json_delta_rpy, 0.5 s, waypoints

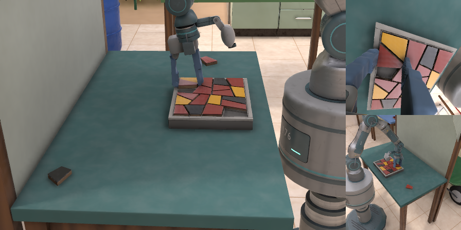R 368 -221 53, -18 9 -98, -89 41 20, 57. Base. Camera 870 1006 604, -29 -85 -45, -94 33 -2

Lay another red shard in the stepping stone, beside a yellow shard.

{"arm": {"position": {"x": -0.6, "y": -0.2, "z": 6.1}, "rotation": {"roll": 0.0, "pitch": 0.0, "yaw": -0.1}, "grip": 0.80}, "base": {"forward": 0.2, "left": 0.0, "turn_left": 0.0}}
